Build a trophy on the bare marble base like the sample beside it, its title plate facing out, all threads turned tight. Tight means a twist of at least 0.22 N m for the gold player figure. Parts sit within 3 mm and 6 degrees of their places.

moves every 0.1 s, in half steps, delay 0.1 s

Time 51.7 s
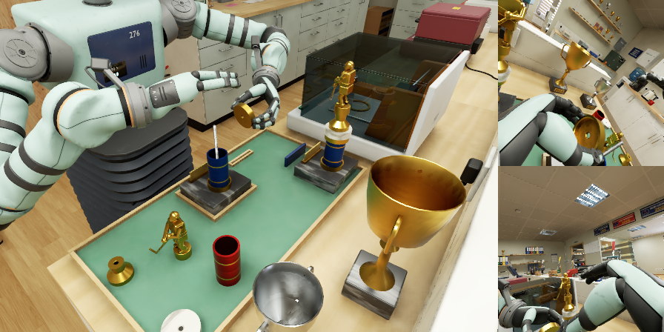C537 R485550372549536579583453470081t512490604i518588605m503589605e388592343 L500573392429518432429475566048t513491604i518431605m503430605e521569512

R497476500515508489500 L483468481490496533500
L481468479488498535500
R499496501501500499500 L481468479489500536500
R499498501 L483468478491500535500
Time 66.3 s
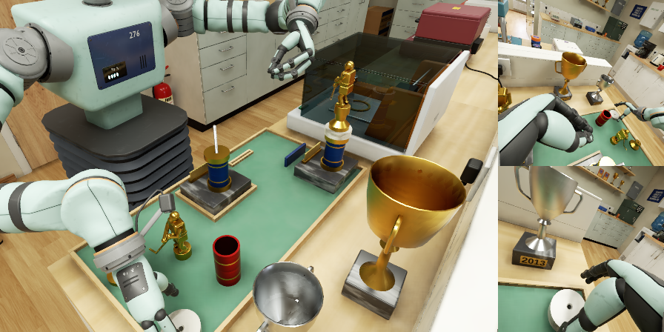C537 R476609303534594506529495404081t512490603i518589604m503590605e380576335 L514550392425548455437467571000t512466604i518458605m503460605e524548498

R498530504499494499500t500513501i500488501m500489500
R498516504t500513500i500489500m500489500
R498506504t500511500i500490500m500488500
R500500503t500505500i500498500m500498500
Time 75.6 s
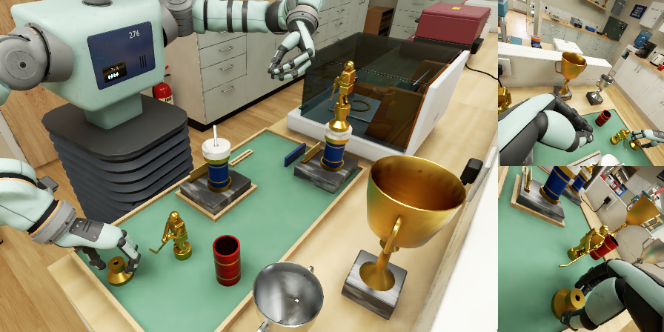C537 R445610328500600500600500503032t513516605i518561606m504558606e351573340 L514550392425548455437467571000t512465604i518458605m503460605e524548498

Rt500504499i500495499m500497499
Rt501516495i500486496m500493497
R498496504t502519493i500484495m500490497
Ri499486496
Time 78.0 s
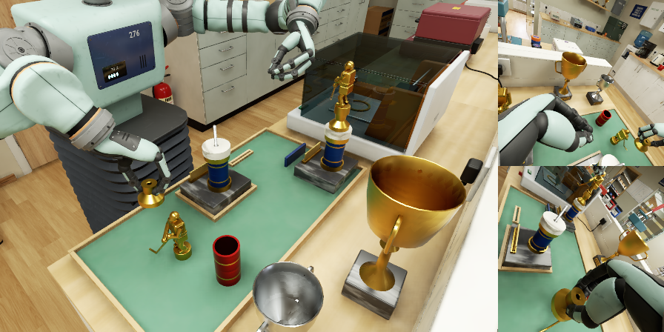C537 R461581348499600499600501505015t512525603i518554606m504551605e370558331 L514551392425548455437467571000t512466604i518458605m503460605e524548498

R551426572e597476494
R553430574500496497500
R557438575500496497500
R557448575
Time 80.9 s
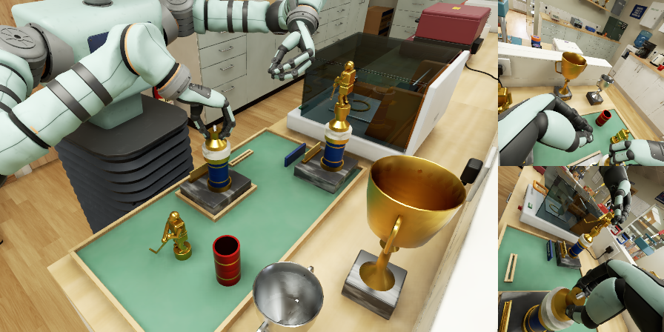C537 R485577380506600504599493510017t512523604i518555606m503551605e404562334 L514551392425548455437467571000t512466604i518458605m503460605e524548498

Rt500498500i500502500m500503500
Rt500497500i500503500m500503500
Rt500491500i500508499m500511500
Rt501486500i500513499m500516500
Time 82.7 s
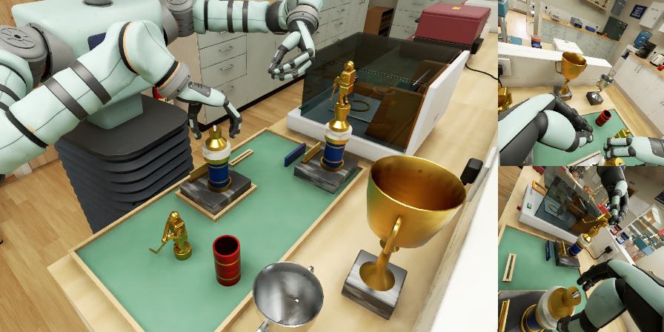C537 R485575378506600504599493510053t513506605i518572605m503572605e403560333 L514551392425548455437467571000t512466604i518458605m503460605e524548498

R480496432497472503500
R471516429496468501500
R469528429496468501500
R467530427497468503500
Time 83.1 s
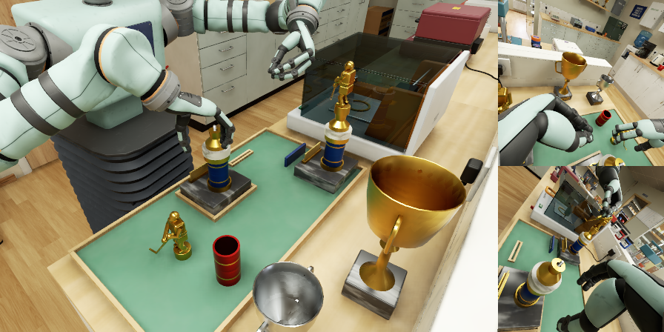C537 R481576364504600504596495529053t513506605i518572605m503572605e395563332 L514551392425548455437467571000t512466604i518458605m503460605e524548498

R467528430496468504500e474520501
R467526430494468503500e484518503
R472524436494470503500
R477518448496474501500
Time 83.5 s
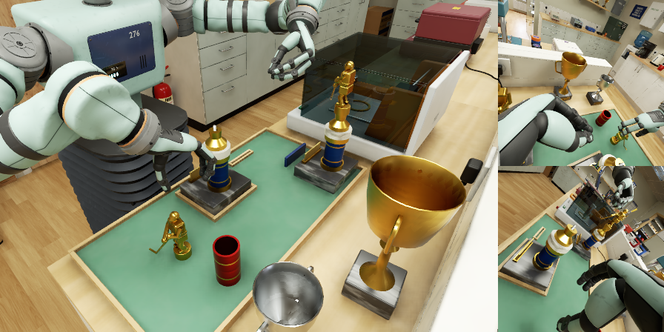C537 R474582348502600502586497552053t513506605i518572605m503572605e387567332 L514551392425548455437467571000t512466604i518458605m503460605e524548498

R483510467497482503500
R492502488
hold
R500496503
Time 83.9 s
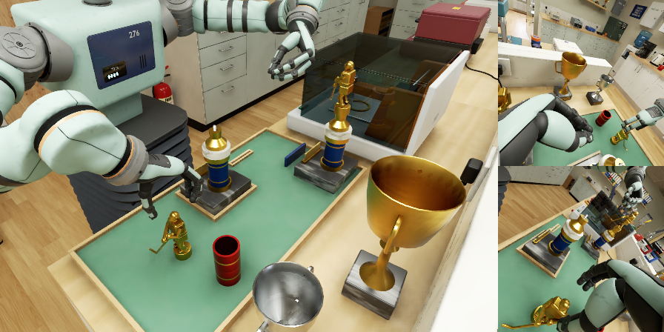C537 R471586339501600501578499563053t513506605i518572605m503572605e387567332 L514551392425548455437467571000t512466604i518458605m503460605e524548498

hold
R499512501t500506500i500494500m500494500
R501540501t500511500i500488500m500489500
R501548501497500500500t500512500i500488500m500488500
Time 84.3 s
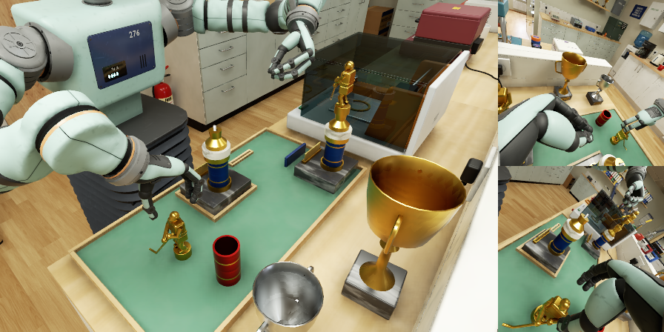C537 R471587339500600501578499563051t513507605i518571605m503571605e386568332 L514550392425548455437467571000t512466604i518458605m503460605e524548498

R499536501t500511500i500488500m500488500
R497520503t500511500i500488500m500488500
Rt500511500i500490500m500489500
Rt500507500i500495500m500495500
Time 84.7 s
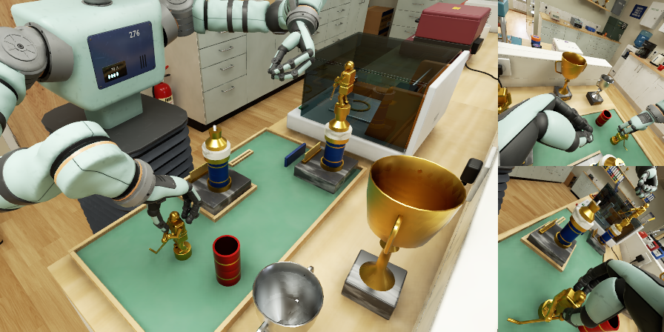C537 R471596339500600500578500563023t513520605i518556605m503556605e386573334 L514551392425548455437467571000t512466604i518458605m503460605e524548498

Rt500506498i499496499m500498499
Rt502521491i499486494m500494496
Rt504533484i499478490m501489494
Rt504535482i499476488m501488494
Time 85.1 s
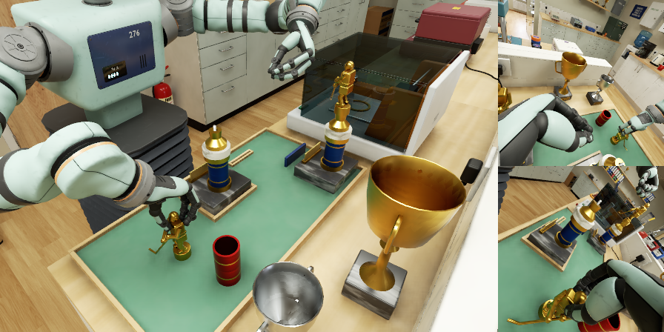C537 R471596339500600499578500563016t513524605i518552606m503553605e386573334 L514551392425548455437467571000t512466604i518458605m503460605e524548498

Rt505535481i500475487m501488494
hold
Rt506535481m500488494
hold
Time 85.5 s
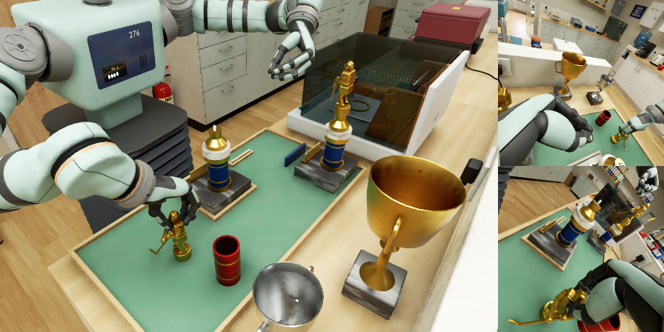C537 R471596339500600499578500563014t514525604i517552605m504552605e386573334 L514551392425548455437467571000t512466604i518458605m503460605e524548498

Rt505535481
Rt503535481
Rt502535481
Rt501535481m501489495
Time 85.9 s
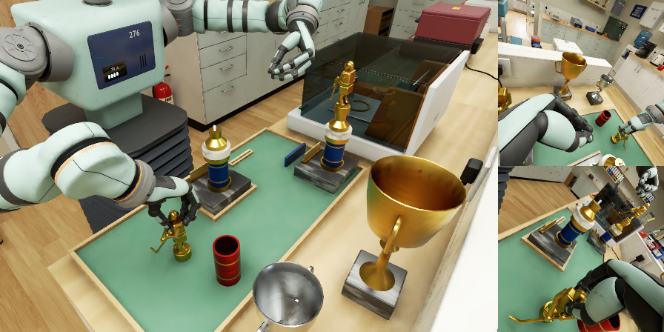C537 R471596339500600499578500563014t515525604i517552605m503551604e386573334 L514551392425548455437467571000t512466604i518458605m503460605e524548498

hold
hold
hold
hold
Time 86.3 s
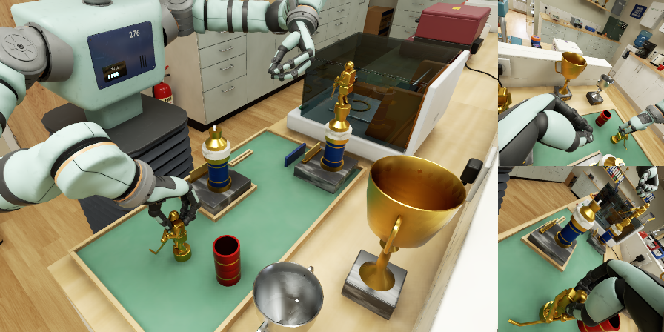C537 R471596339500600499578500563014t513525604i517552605m504552605e386573334 L514551392425548455437467571000t512466604i518458605m503460605e524548498

R500478503
R501456507500498500500
R507432526500488500500
R514416546500478500500
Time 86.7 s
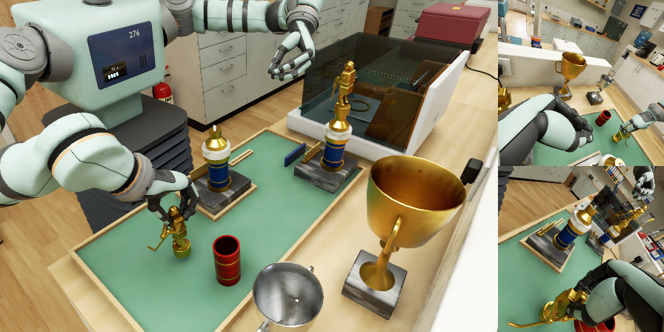C537 R471591339500600499578500563014t512526604i517552605m504552605e386570333 L514551392425548455437467571000t512466604i518458605m503460605e524548498

R518412559500476500500
R519412563500476500500
R519414563500476500500
R519414563500476500500e565456509
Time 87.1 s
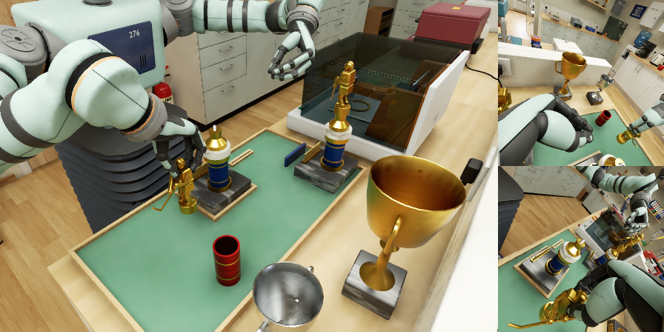C537 R475573351500600499565500576014t511526604i517552605m504553605e396559332 L514551392425548455437467571000t512466604i518458605m503460605e524548498

R519414563501474499500
R520416565501474499500
R522422569500476500500
R521432572500478500500
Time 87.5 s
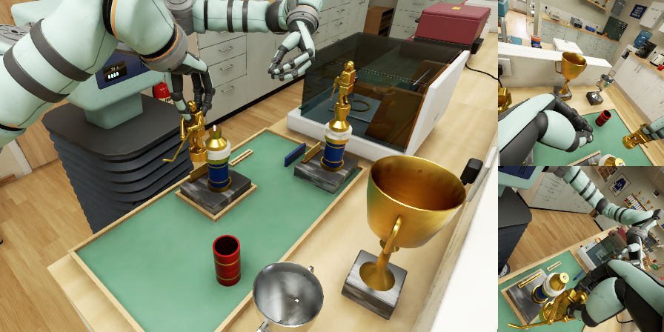C537 R480555365501600499549500587014t511526604i517552605m504553605e409548334 L514551392425548455437467571000t512466604i518458605m503460605e524548498

R522464566500480500500
R518496556500484500500
R508506533501490499500
hold
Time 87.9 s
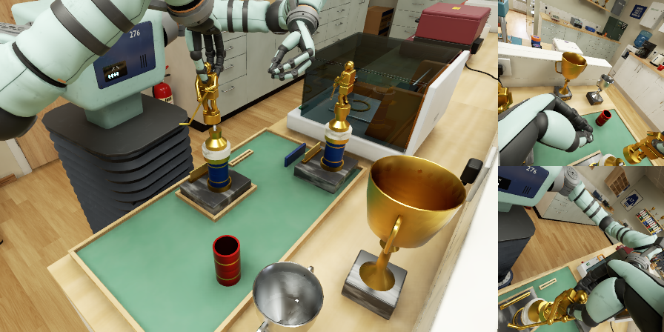C537 R485547379500600499536501593014t511526604i517552605m504553605e420542339 L514551392425548455437467571000t512466604i518458605m503460605e524548498

hold
hold
hold
hold
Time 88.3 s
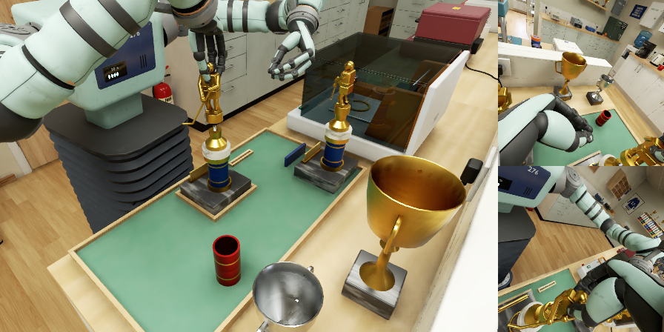C537 R485548380501600500534500594014t511526604i517552605m504553605e421542340 L514551392425548455437467571000t512466604i518458605m503460605e524548498

R499502501504500502500
R499506501507500505500
R499508501505500503500
R499510501
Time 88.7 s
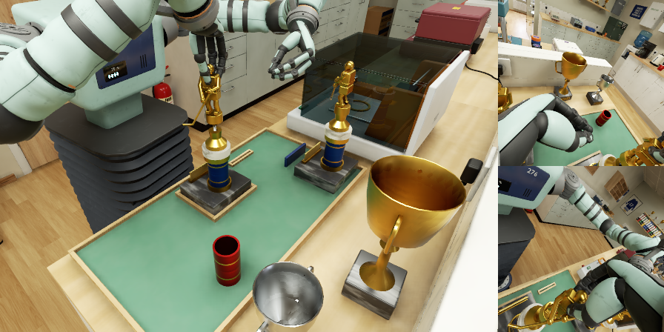C537 R485548380499600502534498594014t511526604i517552605m504553605e421543340 L514551392425548455437467571000t512466604i518458605m503460605e524548498

R497512500
R496512501500500500500
R497508503
R499506501
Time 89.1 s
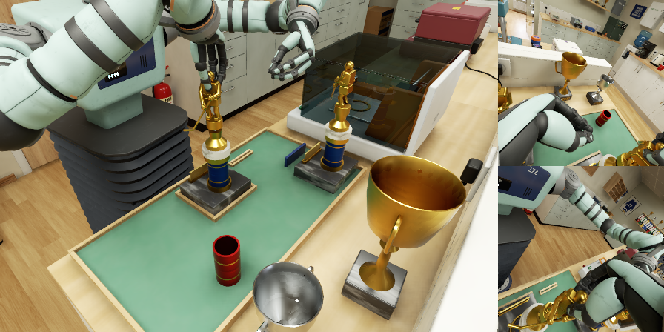C537 R485552380499600504534497594014t511526604i517552605m504553605e421546339 L514551392425548455437467571000t512466604i518458605m503460605e524548498

hold
R499498501500504500500
R499498501500524500500
R499498501500548500500
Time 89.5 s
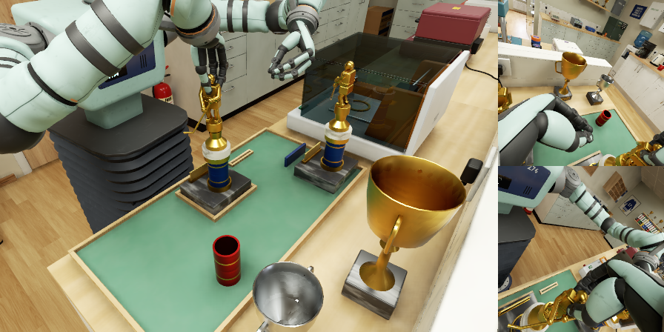C537 R485553380498600504535497594014t511525604i517551605m504553605e420547339 L514551392425548455437467571000t512466604i518458605m503460605e524548498

R499500501500574500500e461506481
R499500501500594500500
R499498501500602500500t510534481
R499498501500604500500t511534482e471456491
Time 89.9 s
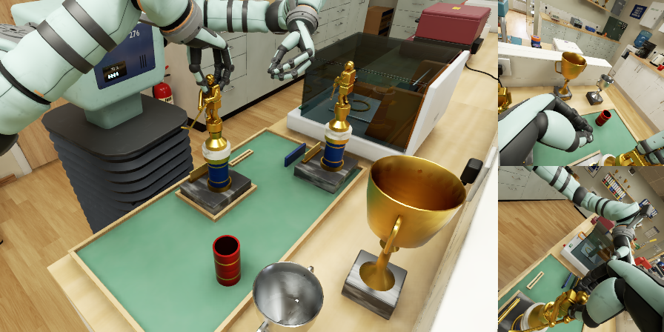C537 R485553380500600504578498563014t509525604i517551605m504553605e412546335 L514550392425548455437467571000t512466604i518458605m503460605e524548498

R499500501500604500500t512534482
R500500503500604500500t512534482
R498500504500606500500
R498500504499604499500t508535482m500490496
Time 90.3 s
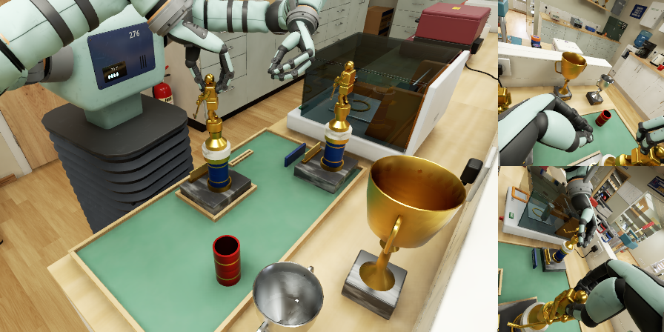C537 R485553380502600502599498488014t514525604i517551605m504551604e408532335 L514551392425548455437467571000t512466604i518458605m503460605e524548498

R500498506499598499500
R503498506499588501500
R501498504499566501500e538442549
R501498501497542500500
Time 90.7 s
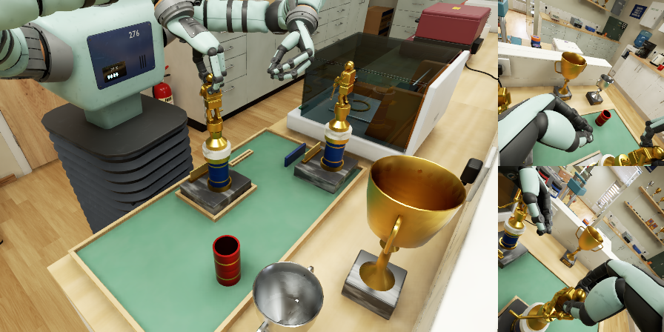C537 R485553380504600500565498424013t518525604i516551605m504549604e415512345 L514550392425548455437467571000t512466604i518458605m503460605e524548498

R500500500499524501500
hold
R501500501499504501500
hold
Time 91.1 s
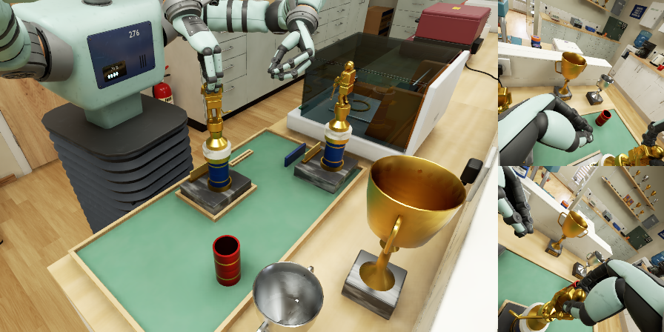C537 R485553380504600499548497412013t518525604i516551605m504549604e418507349 L514550392425548455437467571000t512466604i518458605m503460605e524548498

hold
Rt501528488i500481491m500494497 L491500511499506490500
Rt500510497i500493498m500498499 L480502520498512480500
Rt500499500i499500500m500501500 L472502523496516474500
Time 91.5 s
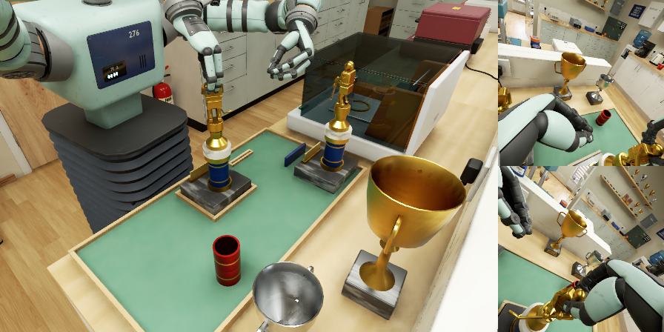C537 R485553380504600498547497412013t518525604i517551605m504549604e418506350 L513551393425550456438470572000t512466604i518458605m503460605e524548499

Rt500499500i499501500m500501500 L469504522496520471500
Rt501499500i499502500m500502500 L466504522496522471500
R498496504t501499500i500502500m500502500 L463504522497522470500
R496478504t500495500i500506500m500507500 L461502519496520469500
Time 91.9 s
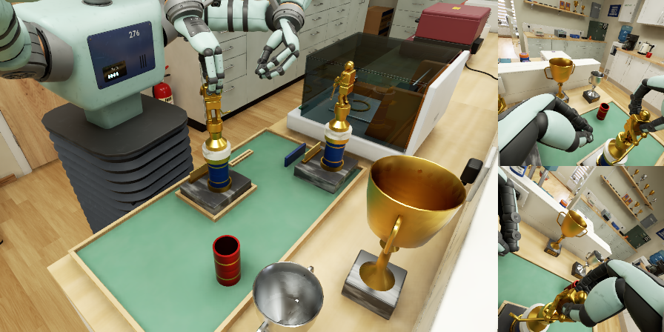C537 R485553380504600498547497412018t518522604i517554605m503551604e418507350 L507553397432564465443485581000t512466604i518458605m503460605e524548502

R494460503500498500500t497490500i500513500m500512501 L457500515495520470500
R490452495500492500500t496486500i501516500m500517501 L456500510496522471500
R489452485500484500500m500514501 L456500507497522470500
R485470468500476500500t497493500m500509500 L456502502496520469500
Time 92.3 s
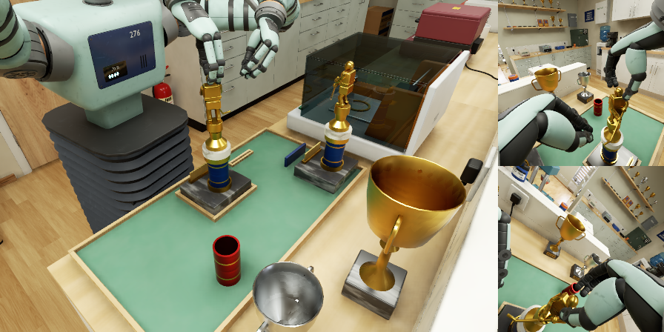C537 R485546380504600498549497413037t516514604i517565605m503562605e416504350 L499554401444578472455500589000t512466604i518458605m503460605e524548503

R477492453500470500500e456552448 L455504497497520470500
R475504448500466500500 L455504495497520470500
R476508446499466501500 L455504492496520471500
R476508449499466501500 L455504492496522471500
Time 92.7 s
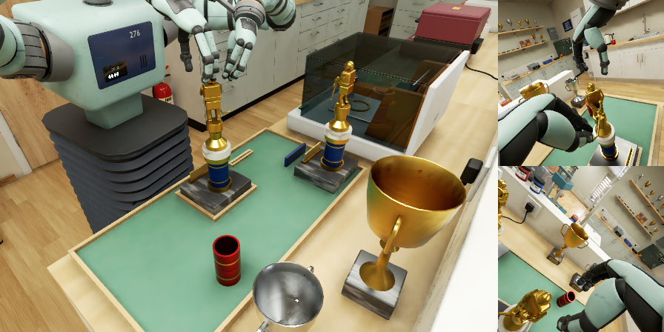C537 R481543371504600499567497426052t513507604i517571605m503571605e406512341 L490556401460589477471511595000t512466604i518458605m503460605e524546499

R476508452499466501500 L457504491496522469500
R476508452499466501500 L460508488496520469500
R477508451500466500500 L463510485496520471500
R477510451500466500500 L464514484496520471500
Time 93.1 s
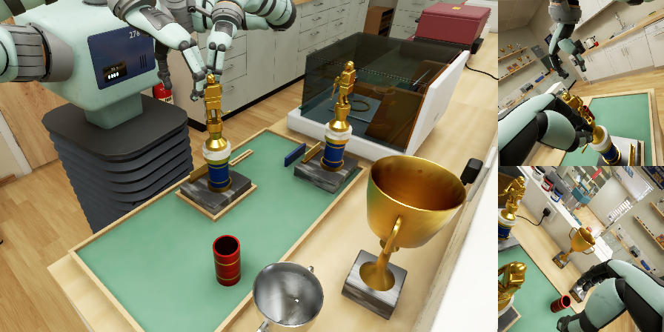C537 R476546359503600499584497446052t513507604i517571605m503571605e393523334 L481558398479595480490519598000t512466604i518458605m503460605e524544491

R477508451499466501500 L467516481495520470500
R479506452499466501500 L469518480495520470500
R479506452499466501500 L471518480496520471500
R477506451499466501500 L476518482497520473500
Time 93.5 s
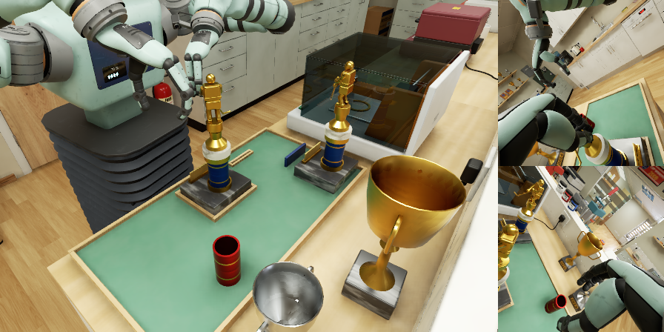C537 R471548348503600500595497470052t513507604i517571605m503571605e381530331 L475562394497598478510522597000t512466604i518458605m503460605e522545483

R479504452500466500500 L482518486496516477500
R481504461500470500500 L500526500492510488500
R483502469499476501500 L519532512486504502500
R492498485499486501500 L540528521477502513500
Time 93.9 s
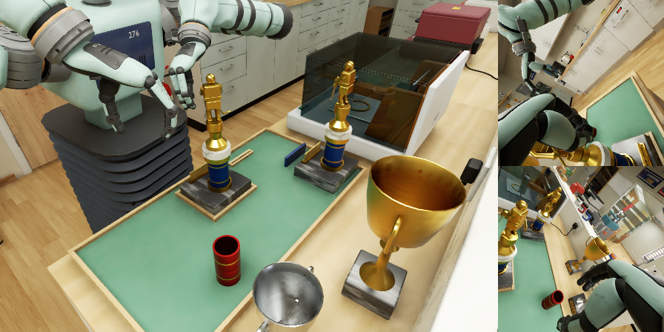C537 R466550337503600501600497494052t513507604i517571605m503571605e374533331 L472567390510596474525523594000t512466604i518458605m503460605e520548478

L554522524473504518500
L564512518477506523500i500502499
L570504507486506526500
R497498500 L570500485503504524500t500497499
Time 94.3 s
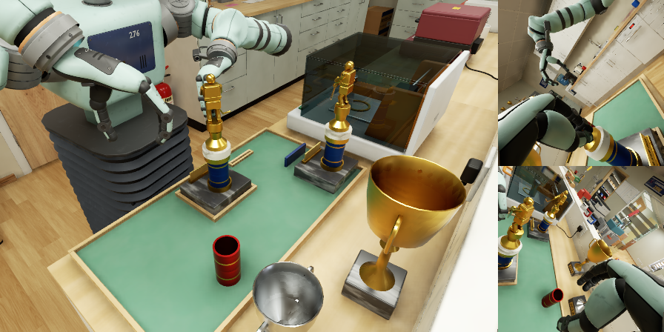C537 R466550335502600501600498500052t513507604i517571605m503571605e373534331 L483572393497591458524542588000t512466604i518458605m503460605e522564495

L563496465519504518500e503476470
L547494453531504510500
L528494451537502505500
L512494454537502499500
